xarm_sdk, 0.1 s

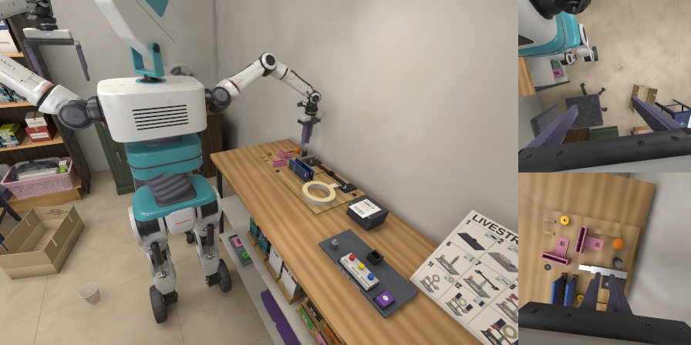R 54 -762 135, 0 0 -100, 5 -100 0, 20. L 339 282 472, 0 0 -100, 0 100 0, 128. Base. Camera -867 87 720, 71 -43 -56, -48 -88 6
right.set_servo_cartesian([54.0, -762.0, 135.2, 180.0, 0.0, 2.7])
right.set_gripper_position(135)
left.set_servo_cartesian([338.9, 282.3, 471.9, -180.0, 0.0, -180.0])
left.set_gripper_position(850)
base.move(0.0, 0.0, 0.0)

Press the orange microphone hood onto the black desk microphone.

right.set_servo_cartesian([54.2, -762.2, 135.1, 179.9, 0.0, 2.7])
left.set_servo_cartesian([338.9, 282.2, 471.9, -180.0, 0.0, -180.0])
base.move(-0.2, 0.0, 0.0)
